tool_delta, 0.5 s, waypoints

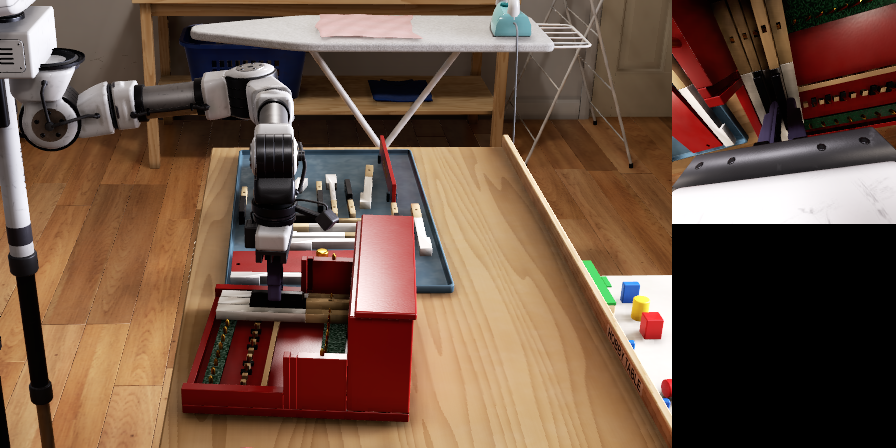R -84 773 1489, 0 100 0, -5 0 -100, 10. Base. Camera 843, 1 40 91, 100 -1 0

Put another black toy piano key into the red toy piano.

R500500513500500500496
